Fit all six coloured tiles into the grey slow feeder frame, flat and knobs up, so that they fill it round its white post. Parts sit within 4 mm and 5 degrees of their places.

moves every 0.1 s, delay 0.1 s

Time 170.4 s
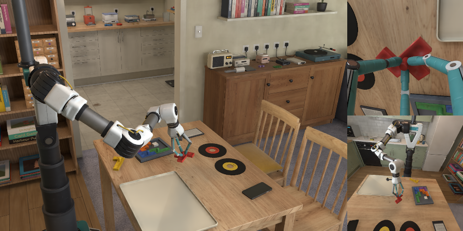C524 R508735660525594522405519526011t500488698i510505699m489506699e451666561

R448499565500523501500
R448499564500523501500
R448499564500521501500
R449500562500520501500
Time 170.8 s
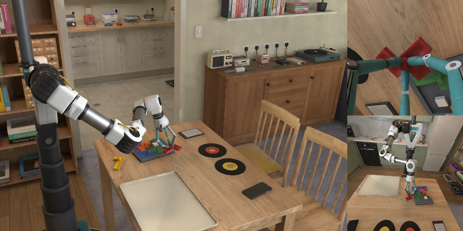C524 R490735682529595515416518551011t500488698i510505699m489506699e446674584

R452502558500517500500
R457504552500514500500
R464507542500510500500
R472509533501508500500
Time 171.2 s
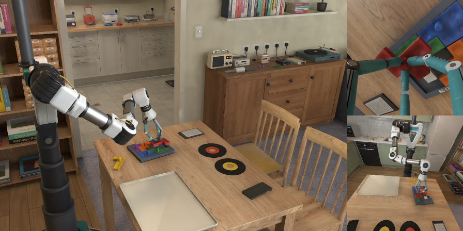C524 R474736702531595508429517568011t500488698i510505699m489506699e437676607

R482513521
R490513511
R496510504
hold
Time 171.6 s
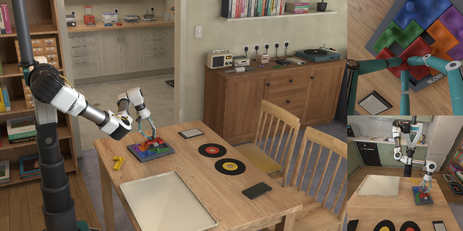C524 R467740711531595506434517573011t500488698i510505699m489506699e431677616

hold
hold
hold
R499501500498500502500
R499502501496499506500
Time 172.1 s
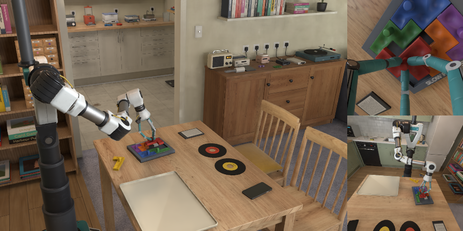C524 R466741712531595506434517573011t500488698i510505699m489506699e431677617

R500504502495499507500
R500505502
R499505501
R498505500
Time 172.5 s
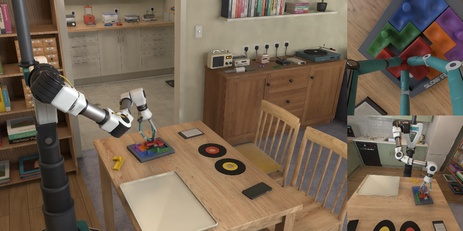C524 R466742712524597502432516572011t500488698i510505699m489506699e431675620

R498506500500500500500
R499507500
R499506500
R499506500
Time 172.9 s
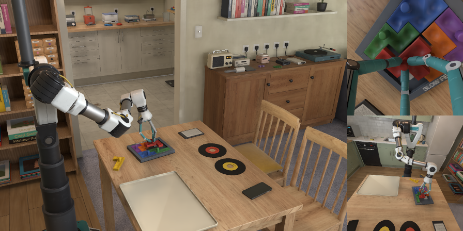C524 R466745712524597502432515572011t500488698i510505699m489506699e430675620

R499506500
R499506501
R499506501
R498506500
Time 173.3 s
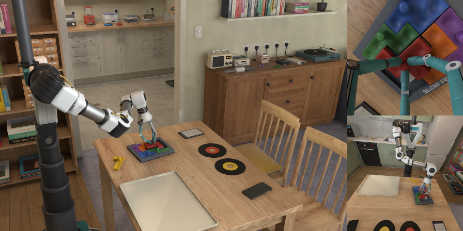C524 R466747712524597502432515572011t500488698i510505699m489506699e430676621

R498506500
R498506500
R499506500
R499506500
